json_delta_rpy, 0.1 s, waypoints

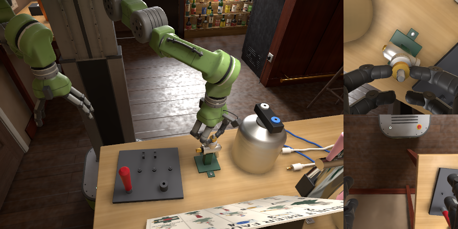R 343 -39 197, 0 0 -100, 0 100 0, 126, tips 18 -74 147, 18 74 147, -18 74 147, -18 -74 147. L 457 398 125, 0 0 -100, 52 -85 0, 19, tips 18 17 129, 18 -18 130, -18 -14 128, -18 14 128. Base. Camera 888 188 644, -73 15 -67, 20 98 0

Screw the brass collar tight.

{"right": {"position": {"x": 0.5, "y": -0.6, "z": -0.2}}, "left": {"position": {"x": -0.1, "y": 0.3, "z": 0.1}, "rotation": {"roll": 0.1, "pitch": -0.1, "yaw": 0.3}, "grip": 0.02, "thumb": {"thumb_x": 0.0, "thumb_y": -6.8, "thumb_z": -4.0}, "index": {"index_x": 0.0, "index_y": 12.0, "index_z": -7.1}, "middle": {"middle_x": 0.0, "middle_y": 8.2, "middle_z": -5.0}, "ring": {"ring_x": 0.0, "ring_y": -9.0, "ring_z": -5.0}}, "base": {"forward": 0.3, "left": 0.0, "turn_left": 0.0}}
